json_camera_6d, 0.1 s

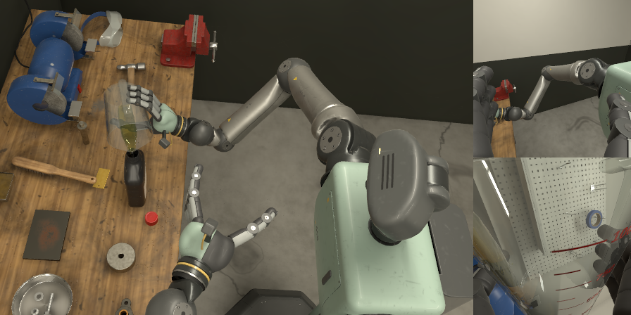R -302 -131 1272, -85 -26 -46, 52 -54 -66, 101, tips 0 -61 145, 23 59 147, 0 58 147, -23 58 147. L -8 70 844, 38 -71 59, 90 44 -6, 126, tips 0 76 145, 23 -74 147, 0 -74 147, -23 -74 147. Camera 1335, 12 -53 -84
{"right": {"position": [-0.302, -0.131, 1.272], "rotation": [0.081, 0.804, -0.590, 0.524, -0.538, -0.661], "gripper": 0.101, "thumb": [0.000, -0.061, 0.145], "index": [0.023, 0.059, 0.147], "middle": [0.000, 0.058, 0.147], "ring": [-0.023, 0.058, 0.147]}, "left": {"position": [-0.008, 0.070, 0.844], "rotation": [0.218, -0.549, -0.807, 0.897, 0.438, -0.055], "gripper": 0.126, "thumb": [0.000, 0.076, 0.145], "index": [0.023, -0.074, 0.147], "middle": [0.000, -0.074, 0.147], "ring": [-0.023, -0.074, 0.147]}}

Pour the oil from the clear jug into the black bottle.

{"right": {"position": [-0.301, -0.131, 1.269], "rotation": [0.077, 0.824, -0.561, 0.528, -0.511, -0.678], "gripper": 0.087, "thumb": [0.000, -0.040, 0.147], "index": [0.023, 0.045, 0.148], "middle": [0.000, 0.044, 0.148], "ring": [-0.023, 0.045, 0.148]}, "left": {"position": [-0.008, 0.070, 0.844], "rotation": [0.219, -0.548, -0.807, 0.897, 0.439, -0.054], "gripper": 0.126, "thumb": [0.000, 0.076, 0.145], "index": [0.023, -0.074, 0.147], "middle": [0.000, -0.074, 0.147], "ring": [-0.023, -0.074, 0.147]}}
